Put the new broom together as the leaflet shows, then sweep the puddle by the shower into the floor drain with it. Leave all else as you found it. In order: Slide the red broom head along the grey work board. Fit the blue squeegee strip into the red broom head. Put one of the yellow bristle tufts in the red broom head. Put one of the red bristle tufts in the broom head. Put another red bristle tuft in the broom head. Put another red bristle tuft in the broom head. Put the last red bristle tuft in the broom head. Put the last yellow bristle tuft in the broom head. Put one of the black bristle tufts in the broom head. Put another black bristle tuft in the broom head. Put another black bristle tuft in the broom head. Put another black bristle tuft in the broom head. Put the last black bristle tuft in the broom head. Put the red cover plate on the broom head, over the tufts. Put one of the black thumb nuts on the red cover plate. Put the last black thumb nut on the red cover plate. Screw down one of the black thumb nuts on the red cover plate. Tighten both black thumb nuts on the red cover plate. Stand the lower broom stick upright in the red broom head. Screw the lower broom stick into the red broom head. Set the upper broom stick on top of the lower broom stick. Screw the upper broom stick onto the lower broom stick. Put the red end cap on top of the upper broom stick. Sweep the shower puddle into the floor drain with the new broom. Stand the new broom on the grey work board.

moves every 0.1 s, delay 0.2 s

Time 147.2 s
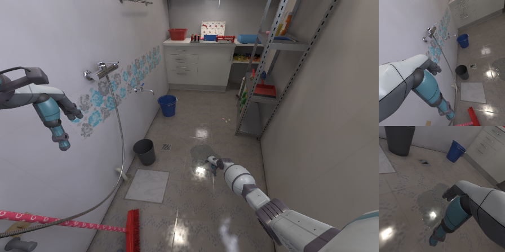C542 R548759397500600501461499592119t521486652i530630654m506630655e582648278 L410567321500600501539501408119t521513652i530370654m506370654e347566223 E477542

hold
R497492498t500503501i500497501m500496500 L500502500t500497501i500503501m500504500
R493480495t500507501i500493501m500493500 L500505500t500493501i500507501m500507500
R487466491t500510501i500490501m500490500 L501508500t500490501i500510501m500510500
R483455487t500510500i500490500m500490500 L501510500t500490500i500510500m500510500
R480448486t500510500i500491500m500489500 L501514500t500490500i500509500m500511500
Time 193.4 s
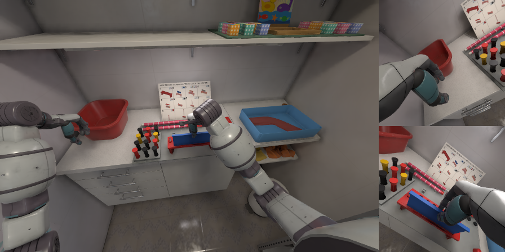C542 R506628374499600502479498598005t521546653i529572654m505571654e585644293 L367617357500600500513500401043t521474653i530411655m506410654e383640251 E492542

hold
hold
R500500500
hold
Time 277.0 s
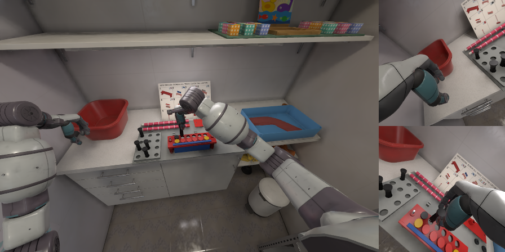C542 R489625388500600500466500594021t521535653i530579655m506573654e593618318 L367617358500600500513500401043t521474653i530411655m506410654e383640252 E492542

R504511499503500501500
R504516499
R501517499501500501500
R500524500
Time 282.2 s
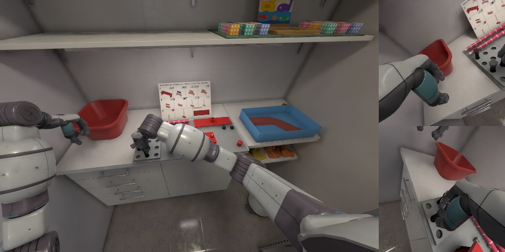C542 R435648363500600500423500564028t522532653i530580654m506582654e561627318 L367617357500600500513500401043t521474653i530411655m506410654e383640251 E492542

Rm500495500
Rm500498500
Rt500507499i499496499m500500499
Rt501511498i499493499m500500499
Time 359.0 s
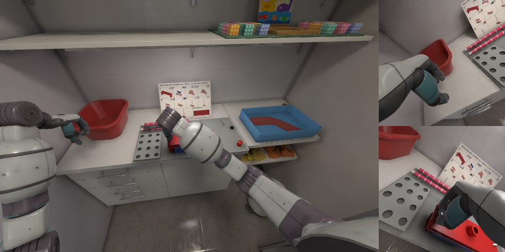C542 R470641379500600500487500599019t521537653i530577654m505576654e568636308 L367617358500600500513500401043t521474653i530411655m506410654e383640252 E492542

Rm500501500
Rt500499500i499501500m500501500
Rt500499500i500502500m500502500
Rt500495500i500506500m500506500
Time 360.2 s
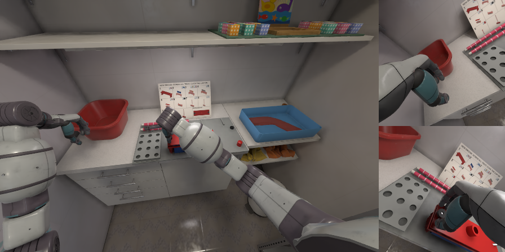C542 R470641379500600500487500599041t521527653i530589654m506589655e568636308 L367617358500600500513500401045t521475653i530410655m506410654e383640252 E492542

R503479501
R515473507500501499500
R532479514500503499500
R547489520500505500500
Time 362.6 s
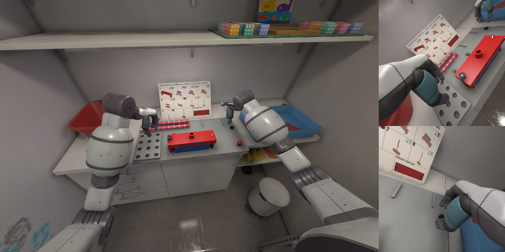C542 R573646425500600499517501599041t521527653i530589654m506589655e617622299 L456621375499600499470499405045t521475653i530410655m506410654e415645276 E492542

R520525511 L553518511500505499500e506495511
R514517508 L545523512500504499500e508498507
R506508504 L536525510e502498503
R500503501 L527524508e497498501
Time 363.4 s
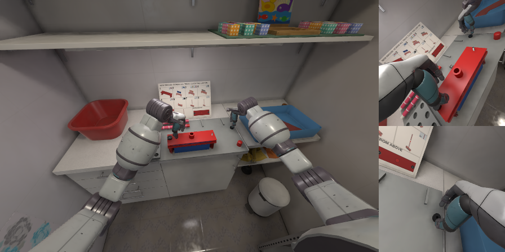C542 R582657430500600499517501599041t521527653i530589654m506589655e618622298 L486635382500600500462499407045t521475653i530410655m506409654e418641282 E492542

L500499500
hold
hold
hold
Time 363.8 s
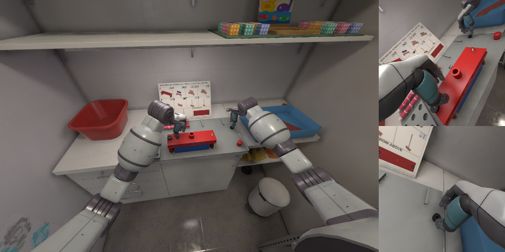C542 R582657430500600500517500599041t521527653i530589654m506589655e618622297 L487635383500600500462500407045t521475653i530410655m506410654e418642282 E492542

Re494506499
Re483515498
R499500500e474522497
R498500500e470523497
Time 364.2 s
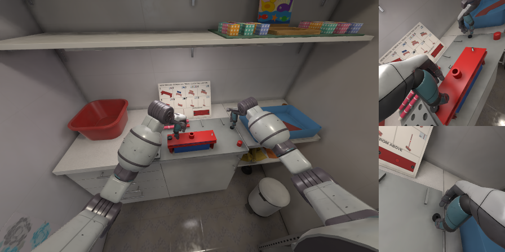C542 R582657430500600500517501599041t521527653i530589654m506589655e615625297 L487636382500600500462500407045t521475653i530410655m506410654e418642282 E492542

Re468523498
Re466521499
Re465520499
Re464517500
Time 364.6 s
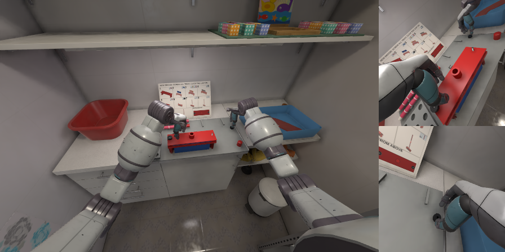C542 R582656430499600500517500599041t521527653i530589654m506589655e606631296 L487636383500600500462500407045t521475653i530410655m506410654e418642282 E492542

R499500500e463516501
Re462514502
Re462512503
Re463509503
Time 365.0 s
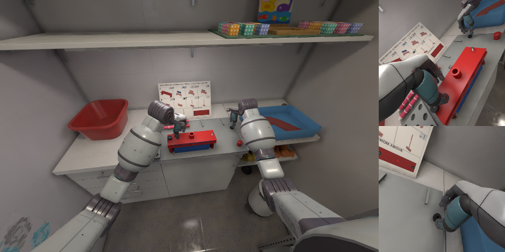C542 R582657430499600500517500598041t521527653i530589654m506589655e592639296 L487636383500600500462500407045t521475653i530410655m506410654e418642282 E492542

hold
R499500500
hold
hold
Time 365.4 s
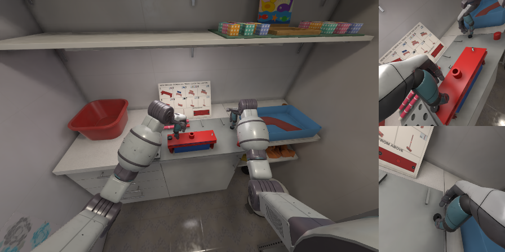C542 R582657430500600500517500598041t521527653i530589654m506589655e579642297 L487636383500600500462500407045t521475653i530410655m506410654e419642282 E492542

hold
hold
R501510499 L499507497
R503520498 L499513494
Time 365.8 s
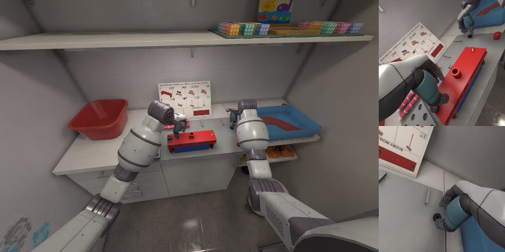C542 R582657430500600500517500598041t521527653i530589654m506589655e578642297 L487636383500600500462500407045t521475653i530410655m506410654e418642282 E492542

R503524497 L499516494
R502518499 L500511497
R500509500501500500500 L500505500
R500505500
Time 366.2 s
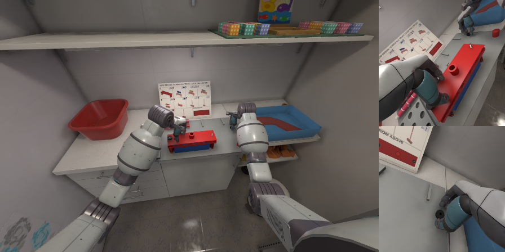C542 R583664429500600500517500598041t521527653i530589654m506589655e579644295 L486640381500600500462500407045t521475653i530410655m506410654e417644278 E492542

hold
hold
hold
L500502500
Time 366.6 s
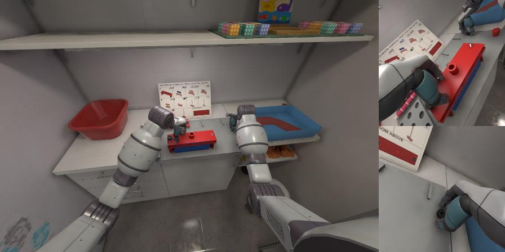C542 R583666429500600500517500598041t521527653i530589654m506589655e579645294 L486641381500600500462500407045t521475653i530410655m506410654e417644278 E492542

L500505500
L500507500
L500508500
L499510500
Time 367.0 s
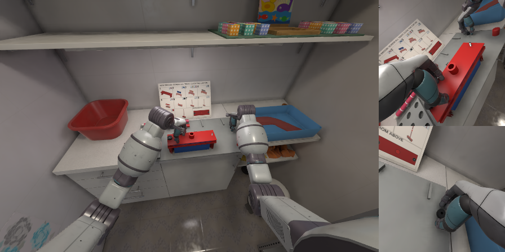C542 R583665429500600500517500598041t521527653i530589654m506589655e578645294 L486642381500600501462501407045t521475653i530410655m506410654e417645277 E492542

L499511500499500501500
L499512500i500499500
hold
hold
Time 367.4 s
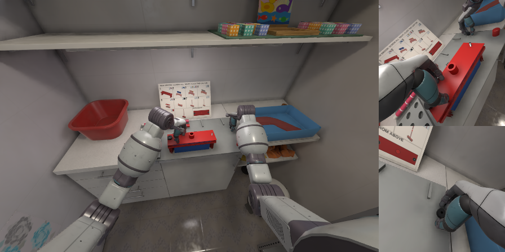C542 R583666429500600500517500598041t521527653i530589654m506589655e578645295 L486642382501600501462501407045t521475653i530410655m506410654e417645278 E492542

Li501500500
Rm500499500
Rt500503500m500498500 L500512500
Rt500506500i500496501m500494500 L500513500
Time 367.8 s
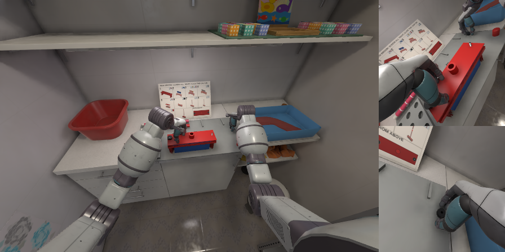C542 R583666429500600500518500598041t521527653i530589654m506589655e578645295 L486642382501600501462501407045t521475653i530409654m506409654e417645278 E492542

Li500500501
Rt500505500i500495500m500494500
Rt500504500i500492499m500494500 Lt500500501
Rt500504500i500492499m500494500
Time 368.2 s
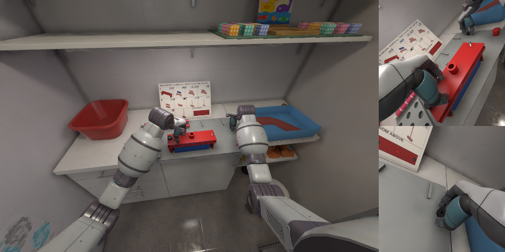C542 R583665429500600500518500598033t521532653i530587655m506584655e579645295 L486642382501600501462501407045t521475653i530409654m506409654e417645278 E492542

Rt500504500i500493500m500494500
Rt500505500i500495500m500494500
Rt500503499i500498499m500499499
Rt501510497i500494498m500498498
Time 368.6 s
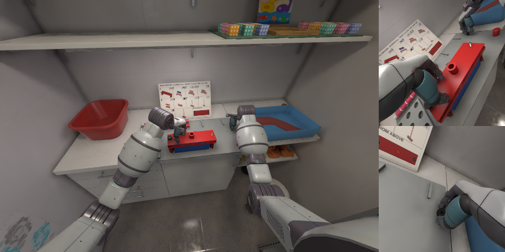C542 R583665429500600500518500598022t521535654i530580655m506577655e578645295 L486642382501600501462501407044t521474654i530409655m506409654e417645278 E492542

Rt501516495i500490497m501496497 L500513500
Lt500500499
Rt501511497i499492498m500496499
hold
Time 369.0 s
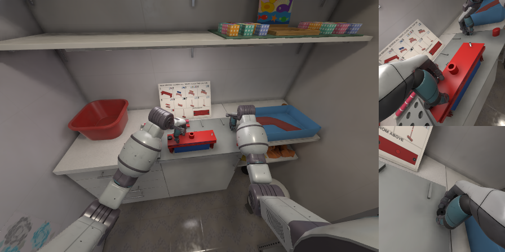C542 R583666429500600500518500598020t521538653i530579655m506576654e578645295 L486642381501600501462501407044t521474654i530410655m506409654e417645278 E492542

hold
hold
R500499502 Lt500500501
R500492502 L500514500
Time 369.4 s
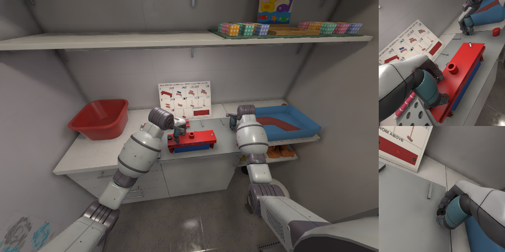C542 R583665429500600500517500598020t521538653i530579655m505576654e579645295 L486642381501600501462501407045t521475653i530410655m506409654e417645277 E492542

R499482501
R494470496
R488462491e494498505
R482456487i500491497
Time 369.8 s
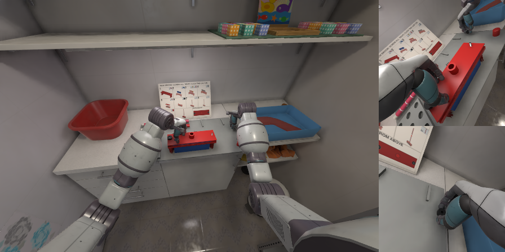C542 R582658429500600501518499598020t521538653i530579655m505576654e579644296 L486642382501600501462501407045t521475653i530410655m506409654e417645278 E492542

R478453485t502513496i500490497 Lt501499500i501499501
R473458480499498500500t502515496i500489497m501495498
R467466474499495500500t502516496
R461480469499492500500
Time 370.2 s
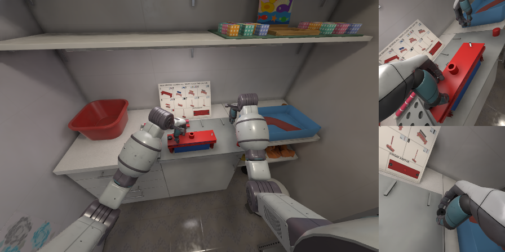C542 R575642423500600501517499598020t521538653i530579654m505576654e576643298 L486642382501600501462501407045t521475653i530410655m506409654e417645278 E492542

R458490466499490500500
R456498464498488500500
R455500464498488500500e501511482 Li500499500
R455502464499488501500e510509482
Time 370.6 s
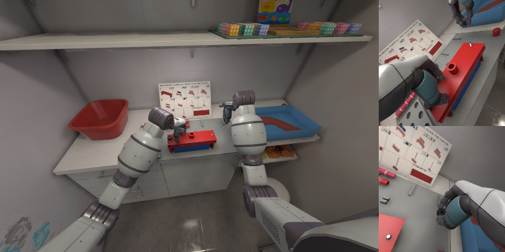C542 R558634408501600501504499600019t521538653i531579655m506576654e572648292 L486642382501600501462501407045t522475653i530410655m506409654e417645278 E492542

R457503465499489501500e507509483 L500514500t500499500
R463507470499491501500
R470510477498494501500
R483509488
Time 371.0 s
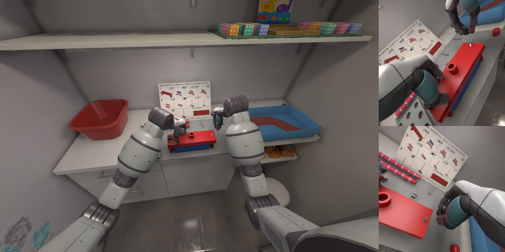C542 R542634395501600502491499600019t521538653i531579655m506576654e574651287 L486642381501600501462501407045t521475653i530409654m506409654e417645278 E492542

Rt503514496i499490497
R499503502t503512497i499491497m500496498
Rt502510497i499492497 Lt500500501
Rm500497499 L500515500
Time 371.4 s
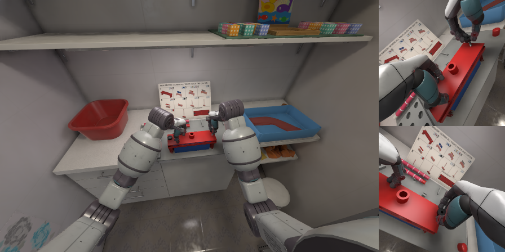C542 R537636390500600500487500599019t522538653i530579655m506576654e572653283 L486642381501600501462501407045t521474653i530409654m506409654e417645278 E492542

Ri499492498
hold
R500503503
hold
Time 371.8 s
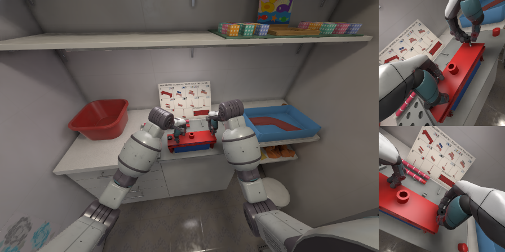C542 R536636390500600500487500599020t522537653i530579654m505576654e572653283 L486642382501600501462501407044t521474654i530410654m506409654e417645278 E492542

hold
hold
R501502501 Lt500500499
R501503500
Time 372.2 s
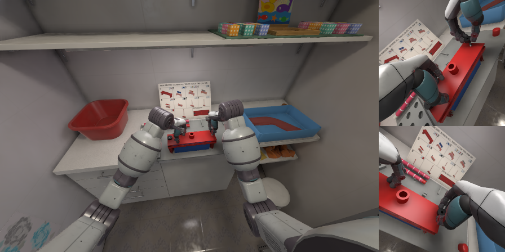C542 R536636390500600500487500599020t522537653i530579654m505576654e572653283 L486642381501600501462501407044t521474654i530410654m506409654e417645278 E492542

R502504499
hold
R501502500
Lt500499501
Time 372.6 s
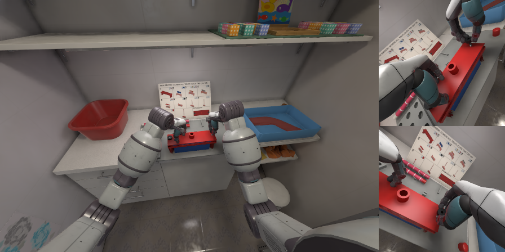C542 R537637389500600500487500599020t522537653i530579654m505576654e572654282 L486642381501600501462501407045t521475653i530410654m506410654e417645278 E492542

Lt500498500i500501500m500501500
Lt500495500i500503500m500502500
Lt500494500i500504500
R500503502 Lt501495500
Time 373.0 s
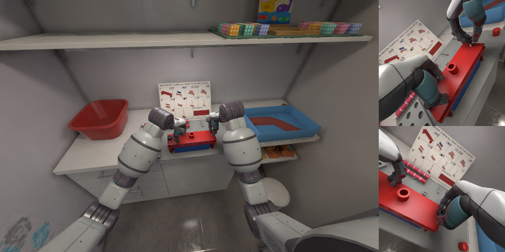C542 R537637389500600500487500599020t522537653i530579654m505576654e573654281 L486642381501600501462501407045t521475653i530410654m506410654e417645278 E492542

R501505501 Li500503500
R501507501 Lt500496500i500502500m500499500
R500507501 Lt500497500
R500501502 Lt500498500i500501500
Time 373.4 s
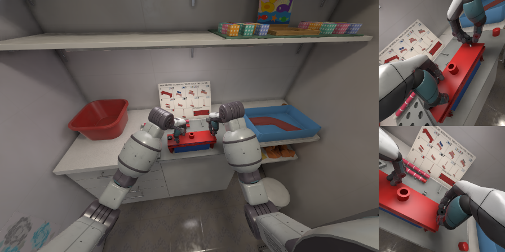C542 R537638389500600500487500599020t522537653i530579654m505576654e573654280 L487642381501600501462501407044t521475653i530410654m506411654e417645278 E492542

Rt500512497i500491497
hold
hold
Rt502512497m501496498
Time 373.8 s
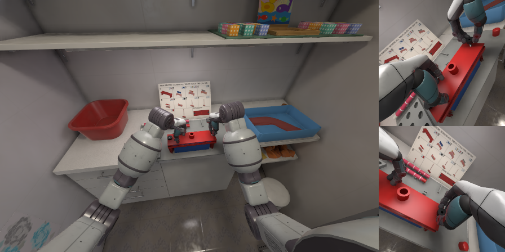C542 R537638389500600500487500599020t521537653i530579654m505576654e573654281 L487642381501600501462501407044t521475653i529410654m506411654e417645278 E492542

hold
hold
R499502502t502511498i499493498m500497499 Lm500499500
Lt500499500
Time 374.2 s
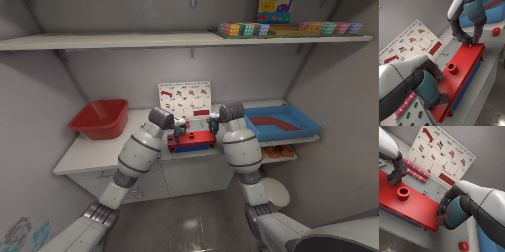C542 R537638389500600500487500599020t521537653i530579654m506576654e573654281 L487642381501600501462501407044t521475653i529410654m506411654e417645278 E492542

R499503502
R499505502 L499514500
R499507502
R500508501
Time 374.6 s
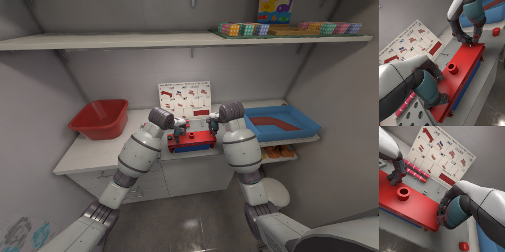C542 R537638389500600500487500599020t521537653i530579654m506576654e573654281 L487642381501600501462501407044t521475653i529410654m506410654e417645278 E492542

R500507501
R500507501
Rt501511497i500491498
hold
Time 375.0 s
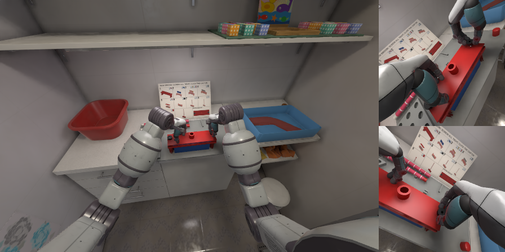C542 R537641389500600500487500599020t522538653i530579654m506576654e573655279 L486642381501600501462501407045t521475653i530410654m506410654e417645278 E492542

R500501502t501513496i500489497m500495498
hold
hold
hold
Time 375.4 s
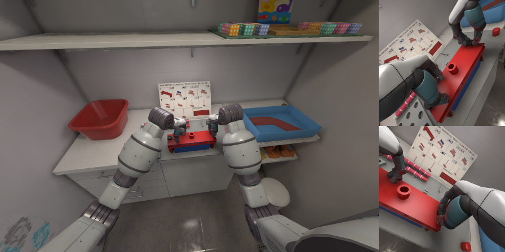C542 R537641389500600500487500599019t522538653i530579654m505576654e573655279 L486642381501600501462501407045t521475653i530410654m506410654e417645278 E492542

hold
hold
Rt498492500i500504500m500505500 L499515500t500498500
Rt498491500
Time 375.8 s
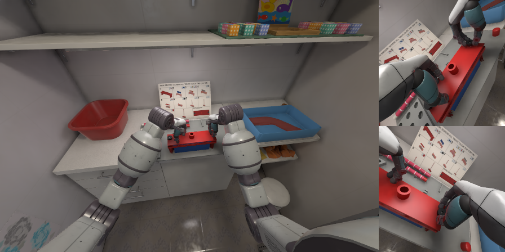C542 R537641389500600500487500599019t522538653i530579654m505576654e573655279 L486642381501600501462501407045t521475653i530410654m506410654e417645278 E492542

Rt498491500i499504500m501506501
R500502501i499504499m501507501
Rt500501500i500505500m501507501
Ri500503500m500507501
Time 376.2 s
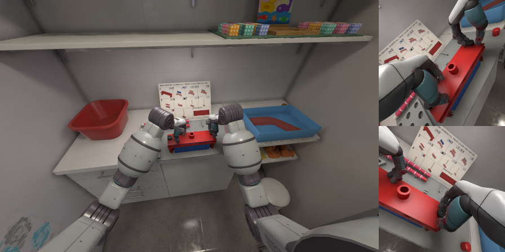C542 R537641389500600500487500599033t520529653i530583654m506582655e573655279 L486642381501600501462501407045t521475653i530410654m506410654e417645278 E492542

Ri500501501m500508501
Rm500508501
Rm500508500
Rm500507500
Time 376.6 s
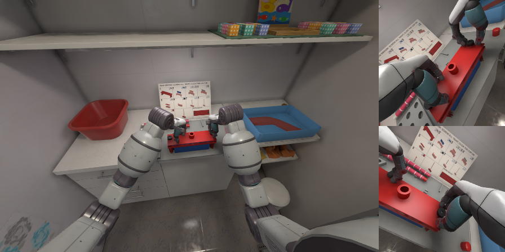C542 R537641389500600500487500599038t520531653i530587655m506592656e573655279 L486642381501600501462501407045t521475653i530410654m506410654e417645278 E492542

Rm500507500
Rm500508500
Rm500508500
R498502496m500507500
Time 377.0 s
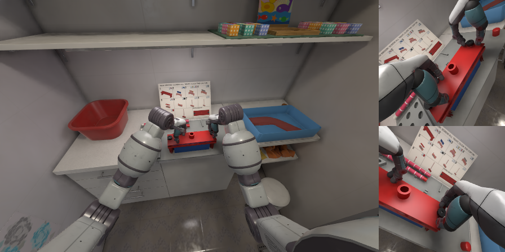C542 R537641389500600500487500599043t520531653i530587655m506601656e573655279 L486642381501600501462501407045t521475653i530410654m506410654e417645278 E492542

R495504486m500507499
R496505485m500507499
R502504497m500507499
R510503507i500493498m500506499
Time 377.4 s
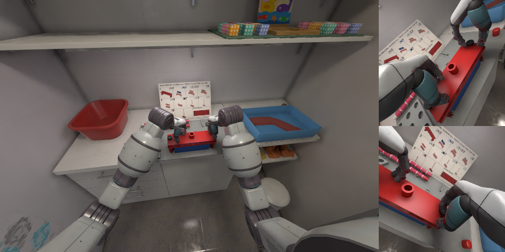C542 R536642385500600500487500599049t520531653i530590655m506611655e573656277 L486642381501600501462501407045t521475653i530410654m506410654e417645278 E492542

R515503510i500491498
R518502506500500499500i499492499 Lt500498500i500502500
R520502501
R513501508
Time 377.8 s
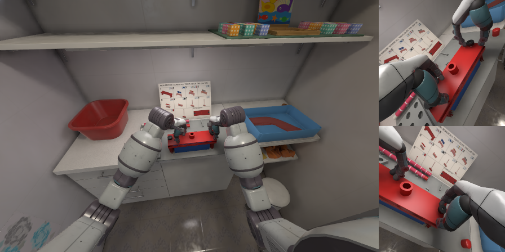C542 R539642387500600500486500599053t520531653i531591655m506618654e574656276 L487642381501600501462501407044t521475653i530409654m506410654e418645277 E492542

R500502526 L499514500
R490501530 Lt500497499
R487502515i500498499 Lt501497500m500501500
R488502498
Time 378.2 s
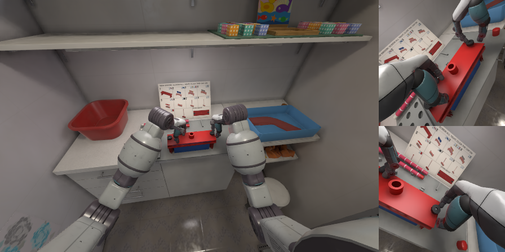C542 R541642393500600500487500599049t520531653i530583654m506618654e575653281 L486642381501600501462501407045t521475653i530409654m506410654e417645278 E492542

R486502493t503503500 Lt500494499i500503500
R483501497
R482501503e495499504 Lt501495500i500503500
R489502496e514497500 L499515501t501497500
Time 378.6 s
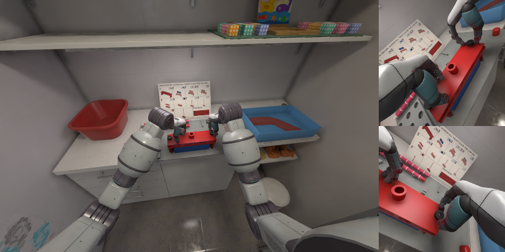C542 R537642392501600500487500599051t516528653i530582653m506618654e573654281 L486642382501600501462501407044t521474653i529410654m506411654e417645278 E492542

R502502478e525502485 Li500502500
R511502473e522505479 L500515500t500499500
R512502488 Lt500499500m500499500
R512501505
